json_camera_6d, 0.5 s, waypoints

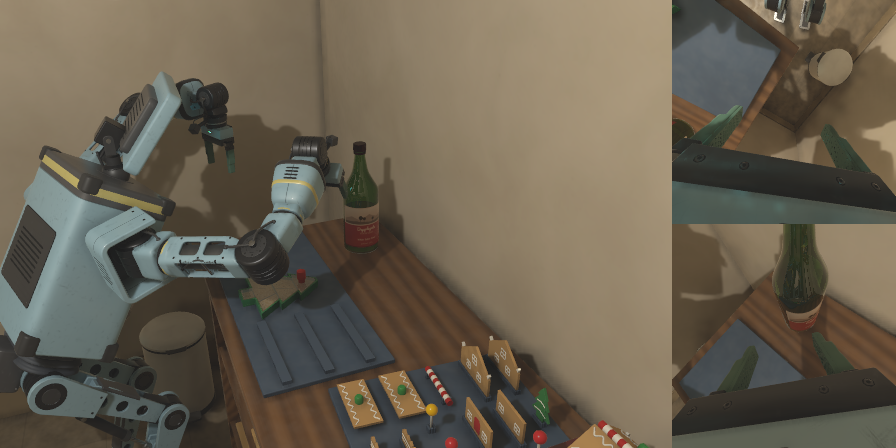R -17 -88 1628, 23 44 87, 95 11 -30, 76. L -351 -183 1815, 4 90 43, -65 -31 69, 110. Base. Camera 855, -3 -90 -43
{"right": {"position": [-0.017, -0.088, 1.628], "rotation": [0.230, -0.891, 0.391, 0.946, 0.110, -0.304], "gripper": 0.076}, "left": {"position": [-0.351, -0.183, 1.815], "rotation": [-0.759, 0.307, -0.575, -0.651, -0.309, 0.694], "gripper": 0.110}, "base": [0.000, 0.000, 0.000]}

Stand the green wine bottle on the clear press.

{"right": {"position": [0.046, -0.206, 1.676], "rotation": [0.261, -0.958, -0.119, 0.719, 0.275, -0.638], "gripper": 0.076}, "left": {"position": [-0.351, -0.183, 1.815], "rotation": [-0.759, 0.307, -0.575, -0.650, -0.308, 0.694], "gripper": 0.110}, "base": [0.000, 0.000, 0.000]}
